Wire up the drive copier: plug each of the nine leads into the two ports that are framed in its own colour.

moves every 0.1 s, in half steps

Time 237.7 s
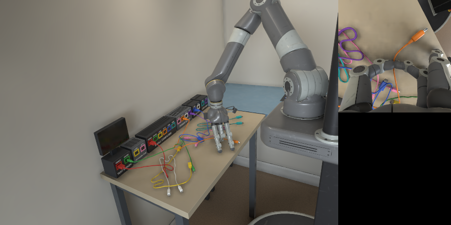C523 R541662521501600494515494401000t500488658i530602674m500506660r470602674e598513532

hold
R500502500m500487492
Rt500503497i500507495m500494495r500508495
Rt500494499i500521484m500507499r500521484
Rt500488501i500517488m500515500r500516489
Rt500488501i500520484m500515501r500516487
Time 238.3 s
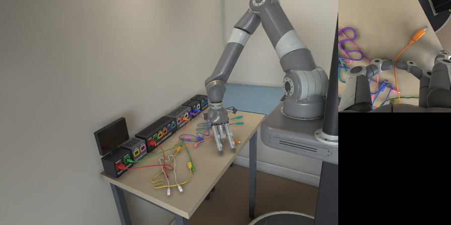C523 R540662521501600495515495401011t500481658i530616664m500516659r470617663e597513531

R500496500i500511490m500511501
R500486500t500497500i500505496m500504501r500505495
R502476501502502501500i500504496
R504474501500512500500i500504496m500499500
R504480501500524500500i500502498
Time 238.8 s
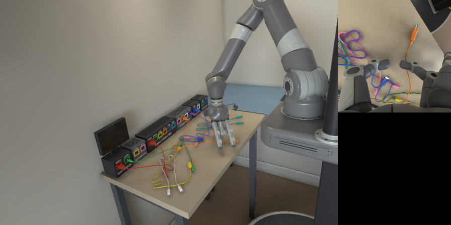C523 R541657521500600496508496400023t500476658i530624657m500522660r470624657e599509528

R506490502500532500500
R507496501500536500500
R507498501500536500500
R506500502501536498500
R506500502501536498500
